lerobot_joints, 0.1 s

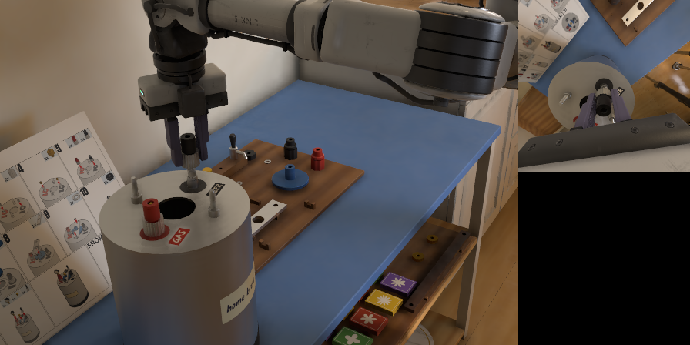R joints -85 109 87 101 72 89 -153, 660 273 315, 1 1 -100, -67 -74 -1, 27. Torso joints 630. Base. Camera 215 1001 776, 36 -78 -51, -92 -39 -5
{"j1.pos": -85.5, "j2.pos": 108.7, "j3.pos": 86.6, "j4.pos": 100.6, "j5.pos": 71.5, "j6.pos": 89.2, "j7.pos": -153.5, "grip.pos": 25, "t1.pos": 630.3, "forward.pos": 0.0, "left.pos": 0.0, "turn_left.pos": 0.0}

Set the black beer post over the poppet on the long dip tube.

{"j1.pos": -85.5, "j2.pos": 108.3, "j3.pos": 87.1, "j4.pos": 100.9, "j5.pos": 72.0, "j6.pos": 88.7, "j7.pos": -153.6, "grip.pos": 0, "t1.pos": 630.4, "forward.pos": -0.2, "left.pos": 0.1, "turn_left.pos": 0.0}
